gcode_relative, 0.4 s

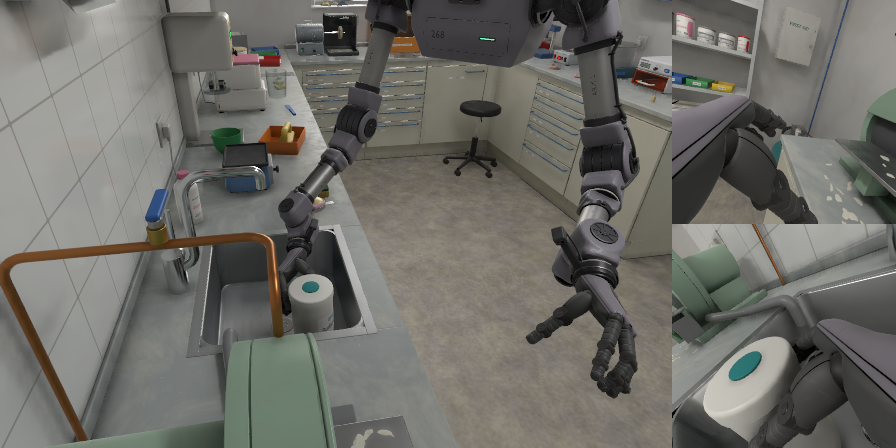R 532 -106 142, 25 86 -44, 96 -28 -1, 94, tips 17 -13 123, 25 99 127, 5 93 126, -15 93 122, -38 92 108. L 566 433 352, 79 -26 -56, -48 -82 -30, 96, tips 15 12 123, 26 -105 124, 5 -106 125, -16 -106 122, -40 -102 103. Base. Camera 1107 456 828, -67 -54 -51, -63 78 0

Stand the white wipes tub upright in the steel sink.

T1 G91 G1 X0.2 Y-0.4 Z3.2 A0.0 B0.0 C0.0 S78.8
T1 M100 (thumb) -1.1 -5.2 0.5
T1 M100 (index) 1.0 3.5 0.1
T1 M100 (middle) 0.0 1.1 0.3
